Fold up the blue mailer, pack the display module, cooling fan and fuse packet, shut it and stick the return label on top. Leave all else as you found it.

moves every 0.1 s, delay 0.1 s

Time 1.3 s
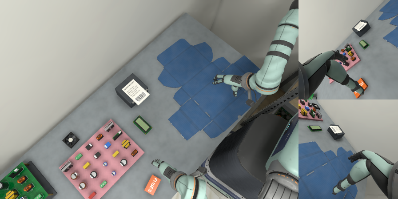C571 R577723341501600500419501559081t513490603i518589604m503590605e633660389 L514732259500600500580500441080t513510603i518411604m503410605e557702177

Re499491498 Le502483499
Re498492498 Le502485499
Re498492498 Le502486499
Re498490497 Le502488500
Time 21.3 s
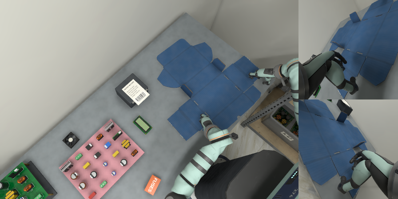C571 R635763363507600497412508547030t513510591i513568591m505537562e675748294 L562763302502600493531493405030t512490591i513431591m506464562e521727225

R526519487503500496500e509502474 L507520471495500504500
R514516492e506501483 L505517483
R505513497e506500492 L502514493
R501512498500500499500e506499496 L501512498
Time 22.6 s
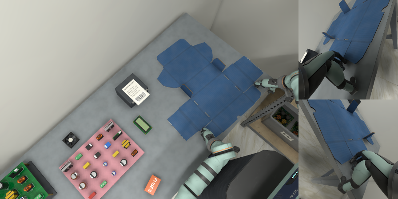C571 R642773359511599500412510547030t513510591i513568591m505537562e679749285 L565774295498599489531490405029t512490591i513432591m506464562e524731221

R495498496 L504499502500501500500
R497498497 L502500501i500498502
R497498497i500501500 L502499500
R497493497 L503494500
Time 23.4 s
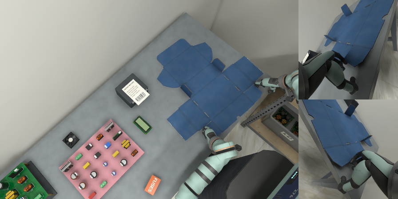C571 R640768358508600497413509548029t513510591i513567591m505537562e680748286 L566769296501600491531491405028t512490591i513434592m506464562e524730222

R490481490490499511500i500504500e505497509 L512480507509501488500i499494500
R487483488489499512500 L515482510510502487500
R485486487489499513500i500504501 L517485513511502487500i499494500e499501497
R483489486490499513500 L519489515510501487500e503503500
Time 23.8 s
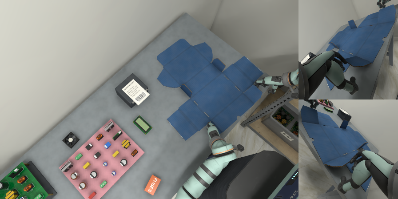C571 R634759352488598481412498547030t513510591i513568590m505537562e683747290 L572760301521597508530502405029t512490591i513432590m506464562e522730218

R481492484491499511500i499504502 L520492516509501489500e508506503
R479496482494499506500 L522497518505501493500e513506511
R477500481 L523501519i499495502e518505520
R477506481499500501500 L523508519e519505521
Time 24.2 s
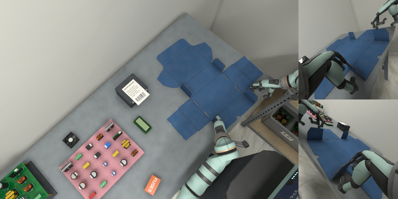C571 R625757345478594473412493547030t513510591i513569591m505537562e680748287 L582758309531594516529507405030t512490591i513430590m506464562e527732223

R478512483e496503486 L521513518i499497503e519505518
R480517485e507499489 L519517516e518505514
R484519486e509498490 L516519512i500501501e516504510
R489520488e508498491 L512519508e513504505
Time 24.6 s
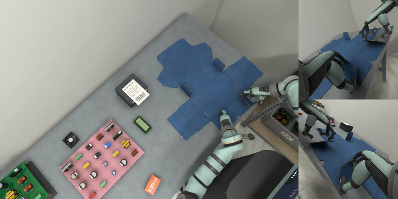C571 R616765338478594472412493547031t513510591i512571592m505537562e681749282 L590766316531594515529506405032t512490591i512427593m506464562e535735230

R493518491i500499500e506498494 L508518504i500502500e510503503
R496510495e503499497 L504510502i500503500e505502501
Ri500498500 L501502500i501503500e501501500
R500499499
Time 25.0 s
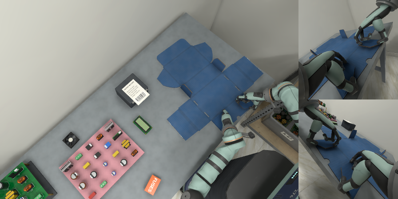C571 R614770336478594473412493547031t513510591i513570592m505537562e683748280 L592771318531594516529506405030t512490591i512430593m506464562e538736230

Ri500498500 Li500502499
Li500502499
hold
Li500501499
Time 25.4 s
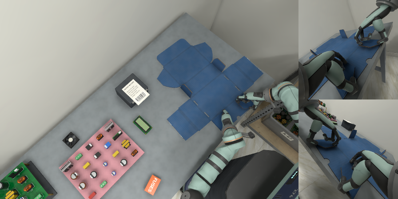C571 R614770336478594473412493547030t513510591i513569592m505537562e683748280 L592771318531594516529506405029t512490591i513432592m506464562e538736230

R500497499i500499500 L500497499
R500487499501500499500i500499499 L499487499500500501500
R500474500501500498500 L498474500499500502500i500499500
R500461503502500497500e509494525 L497461500498500502500e496490512
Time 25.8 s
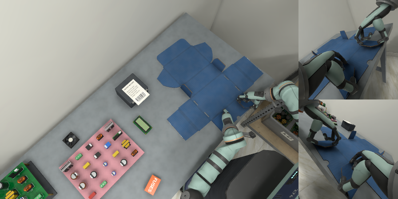C571 R614765337479594473412494547030t513510591i513568591m505537562e685747283 L591765318530594515529506405029t512490591i513433591m506464562e538735232

R502454508503500497500e510490535 L493455498497500503500e493486514
R509463520504500495500i500501500e512486540 L478463493496500505500e486486507
R518476533505500493500e512484539 L462476488494500507500e477487498
R522486540506500493500e510484534 L454486484494500508500e473487491
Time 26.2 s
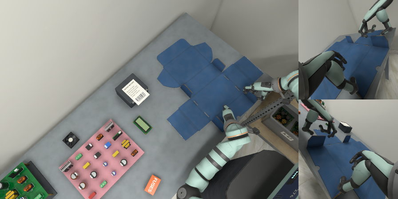C571 R619750346487597479412498547030t513510591i513568591m505537562e690742299 L582750315523597509529502404030t512490591i513432591m506464562e531729234

R524492543507500493500e507485528 L452492483494500508500e472487486
R525495543507500493500e503487524 L451496483494500507500e473486484
R525497543506500492500e500488522 L450498483493499507500
R524502544506500492500e496491520 L450502484493499508500
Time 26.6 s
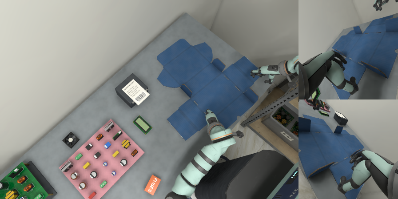C571 R630748366498599488412504547030t513510591i513569591m505537562e692735311 L560748308512599500529496404030t512490591i513432591m506464562e519723227

R523506544507500493500e492494517 L451507486494500507500
R521511543506500493500e489496516 L452512487495500506500
R520516542506501494500 L453515487495500506500
R518524536505501495500 L460524488496500506500
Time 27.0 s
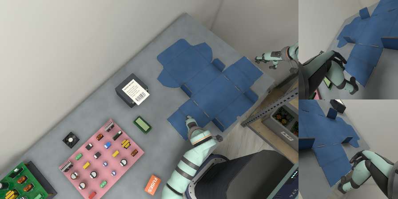C571 R639753386507600496412508547030t513510591i513569591m505537562e688733318 L538754302502600491530491405030t512490591i513432591m506464562e511719217

R515531528504500495500 L469531489497500504500
R510532516 L481531491
R505529505502500499500 L492527495500500501500
R502522500 L498520497
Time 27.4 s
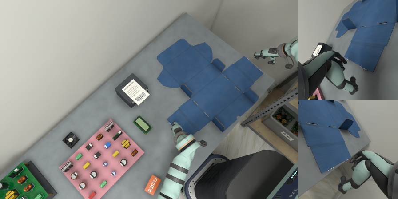C571 R644767395511599499413510548030t513510591i513569591m505537562e683734319 L529767299499599489530489405030t512490591i513432591m506464562e511722211

R500515498 L501514498
R499511497e493505496 L501511500
R499509498 L501509500
R499505499 L501505499
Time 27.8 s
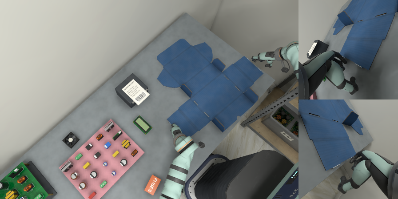C571 R644773395511599500413510548030t513510591i513569591m505537562e681736317 L529773299498599489530490405030t512490591i513432591m506464562e513724211

hold
hold
Li500499501
R500498498
R498498496 L501499501
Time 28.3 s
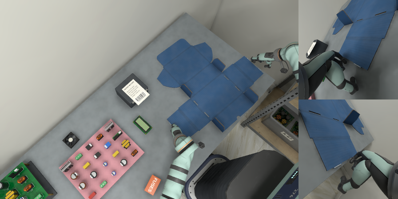C571 R644774395511599500413510548030t513510591i513569591m505537562e681736317 L529774299498599489530490405030t512490591i513432591m506464562e514724211

R495498493 L503499503
R495498493 L504499504i499499502
R496498494500501500500 L503499503500501500500
R497498495 L502500501
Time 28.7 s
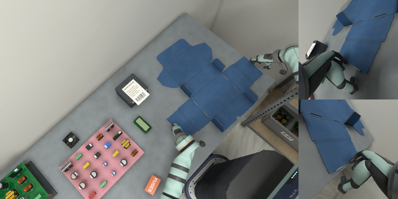C571 R643773393511599500413510549030t513510591i513568591m505537562e681737316 L530774301498599489530490405029t512490591i513433591m506464562e514724213

R497498497 L502499500i499497501
R497493497 L503495500
R496487497i500502501 L503489501i499496501
R496484496499499502500 L504484502501501498500i500496500
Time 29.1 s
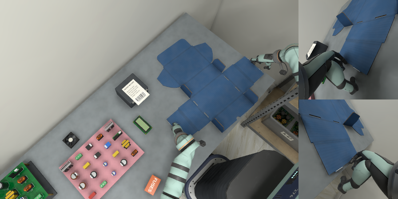C571 R642771392511599500414510549029t513510591i513567591m505537562e682737316 L530772301498599489530490405029t512490591i513433592m506464562e514724213

R495483495497499504500i500503501 L505482502503501496500
R493482494494498507500 L507481504506501493500
R491481492492498509500i500504500 L509481506508501491500i500496500
R488482490491499511500 L513481508509501489500i500495500
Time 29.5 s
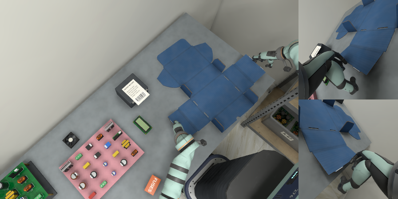C571 R640763390502600492413506548029t513510591i513567591m505537562e684735318 L532764303507600497530495405029t512490591i513433591m506464562e512722211

R485483488490499512500e497499503 L516481511509501488500
R483485486490499513500i500505501 L518484513510502487500
R481487484490499513500 L520487516510502487500i499495501
R478490482492499510500 L522491517508501490500
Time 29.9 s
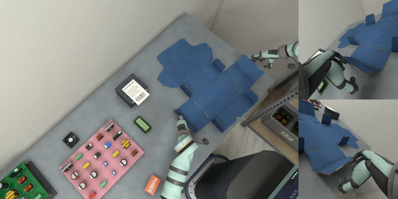C571 R633756384483596478412496548031t513510591i513570591m505537562e683735319 L540757308525596511529504404030t512490591i513430591m506464562e514724211

R478493482494499506500i500500501 L523493518505500494500i500499501
R478497481i500498500 L523497517503500497500i500503500
R478501480i500497500e490511490 L522501516
R481504482 L520504514
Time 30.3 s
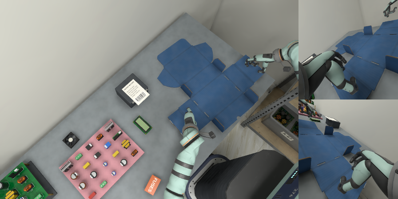C571 R623756376479594473412494548031t513510591i513570592m505537562e681738315 L550756317531594516529506404030t512490591i513430592m506464562e519728218

R484506486 L515506511
R491503492 L509504506i500501500
R497500497
hold
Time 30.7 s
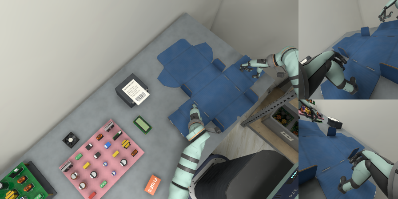C571 R618758373479594473412494547030t513510591i513569592m505537562e679740313 L554759321531594516529507404030t512490591i513431592m506464562e522729222

hold
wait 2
R499487498502500499500 L501487499498500502500
R499475497504500497500 L501475500497501504500
R502471498506496494500 L500471498496504507500
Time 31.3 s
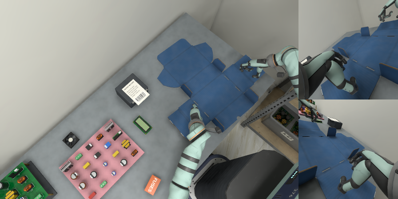C571 R618756373479594474412494547030t513510591i513569592m505537562e679739314 L554757321530594515529506404030t512490591i513431592m506464562e522728223

R505471501509493492500e507486517 L497472494494507510500
R506475502510492492500e505487515 L496475493494508511500
R507480502508492493500e506488513 L495480493495508510500
R505488501505495496500 L497489495497505506500
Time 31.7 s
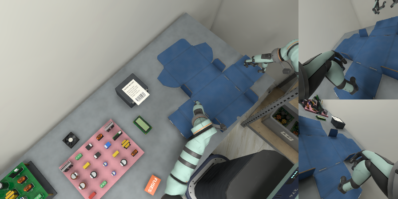C571 R620744374493599486407499538030t513510591i513569592m505537562e684733321 L553744319516599504518501402030t512490591i513431592m506464562e516718230

L499496497
L500498498
hold
hold
Re485508497
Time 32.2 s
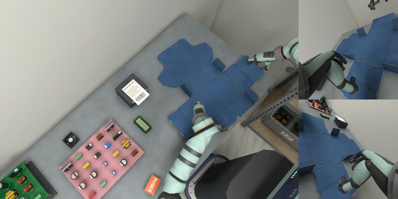C571 R621742374495599488406500535030t513510591i513569592m505537562e684732322 L552743318512599502515500401030t512490591i513431592m506464562e515717230

Re470516493
Re464517493
Re462514494
Re468509495
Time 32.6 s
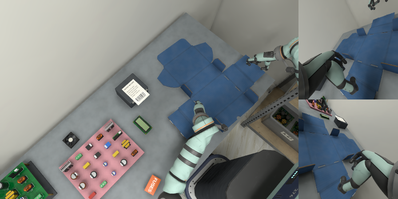C571 R621742374495599488406499535030t513510591i513569592m505537562e670739318 L552743318513599502515500401030t512490591i513431592m506464562e515717230

hold
hold
R501499499 L499499498
R507504504498503501500 L493504493501497498500
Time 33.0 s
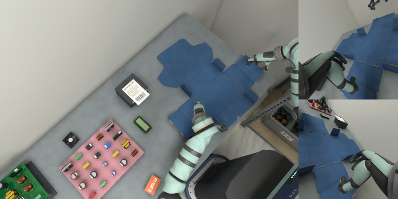C571 R621742374495599488406499535030t513510591i513569592m505537562e666740318 L552743318513599502515500401030t512490591i513431592m506464562e515717230

R514510510495507502500 L486510488501493495500
R521516515494511502500e498501499 L479516482501489493500
R525520518493513502500e496501500 L475520479501487492500
R527521519492514502500e498499503 L473522477501487491500
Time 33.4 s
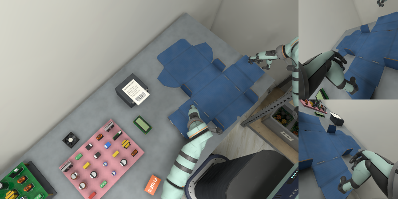C571 R628748380490598481411500547030t513510591i513569592m505537562e666740317 L545749312520598505528500404030t512490591i513431592m506464562e514722218

R528522520492514502500e500497505 L473522477501486491500
R528522520492514502500e501496507 L473522478501486492500
R526522519493513502500 L475522480501488493500
R518521513495510501500 L483522485501491494500
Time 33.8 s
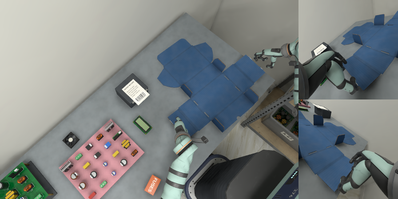C571 R640759389481594471423504564030t513510591i513569592m505537562e667739320 L533759303531594512547496412030t512490591i513431592m506464562e514727203

R510521507497506500500 L491521491501494497500
R504519502 L496519496500497499500
R500516499 L500517499
R499514498 L501515500
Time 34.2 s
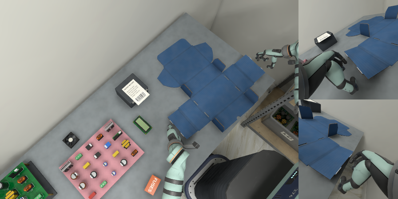C571 R644768392478592468428506569030t513510591i513569592m505537562e667739320 L530768300534593515553494415030t512490591i513431592m506464562e517730200

R499512498 L502512499
R500506498 L501506499
hold
R500498499
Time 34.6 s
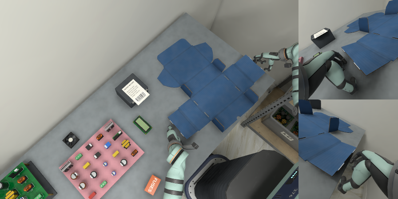C571 R644773391478592469428506569030t513510591i513569592m505537562e667739319 L530773300534593515553494415030t512490591i513431592m506464562e519731200

R500498499500501500500
hold
hold
R496498496 L504499502
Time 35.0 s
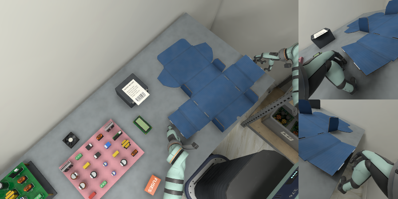C571 R644773392478592469428506570030t513510591i513569592m505537562e667739319 L530773300534593515553494415030t512490591i513431592m506464562e519731200

R492498493 L508498505
R491497491e492504494 L509497506
R491494491 L509495506
R492489493 L508490505
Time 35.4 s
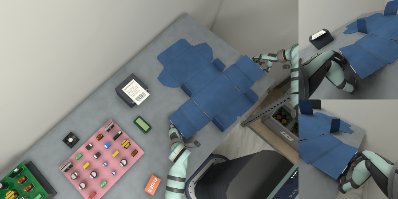C571 R641772389478593469429506570030t513510591i513569592m505537562e664741316 L533772303534593515553494415030t512490591i513431592m506464562e520732203

R492485493 L508484505
R490480492 L510479507
R488477490i500500499 L512476509
R486477487 L515477511
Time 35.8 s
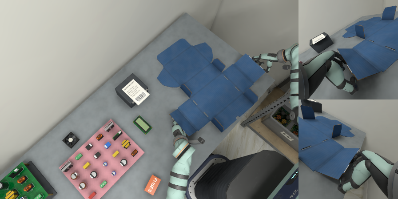C571 R637765386478593469429506570030t513510591i513569592m505537562e664742315 L537765306534593516553495416030t512490591i513431592m506464562e520732207

R483480485 L518480513i500500499
R480485483e492505493 L520485514e503497522
R479489482e489506491 L521489516
R478494482e489506489 L522494517
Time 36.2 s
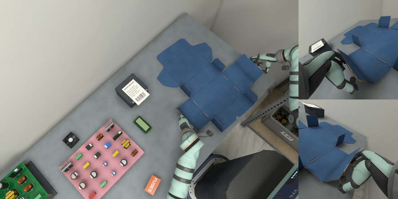C571 R629758380478593469429506570030t513510591i513569591m505537562e661744311 L545758312534593515553494416030t512490591i513431591m506464562e522731216

R478499482e489506487 L522499517
R480503483i500501501 L520502515i500500501
R484505486i500501501e497505489 L517505512
R491503491e501502494 L510503506
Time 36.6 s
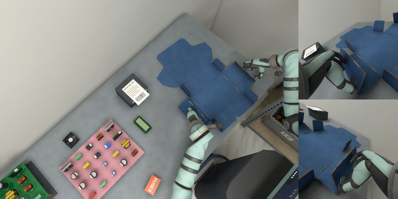C571 R620758373478593469429506570030t513510591i513568591m505537562e658747306 L554759320534593515553494415029t512490591i513432591m506464562e527732224

R497501496e501500498 L503500501i500499501
hold
hold
hold
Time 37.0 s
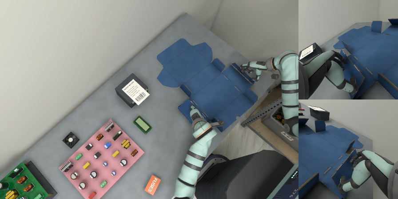C571 R618759371478592469428506570030t513510591i513569591m505537562e658747305 L555759321534593515553494415030t512490591i513431592m506464562e528732225

hold
R500493499502496501500 L500494499501504501500
R500488499504491501500 L500489500502509503500
R499486499506488501500 L500485500503512505500
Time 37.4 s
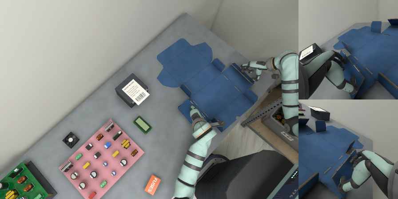C571 R619758371479593470425504566030t513510591i513569591m505537562e660746306 L555758321534593515549496413030t512490591i513431592m506464562e526730225

R499484499506487501500 L500483499503513506500i500500499
R500482499506487501500 L500482499502513506500
R501481500507487500500e504494513 L498482497500513507500
R504480502508488497500 L497481495498512508500
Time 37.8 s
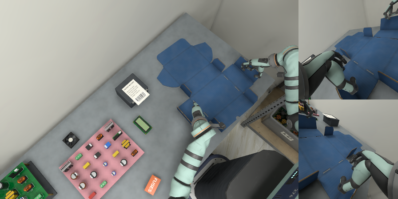C571 R618751372483595475414498551030t513510591i513569591m505537562e662744311 L555751321527595512531503405030t512490591i513431591m506464562e521725227

R506480502509490495500 L495481494497510509500
R506482502508492494500 L495482493496508509500
R506485501507493495500 L497485493496507508500
R504490500504496497500 L498491496498504505500
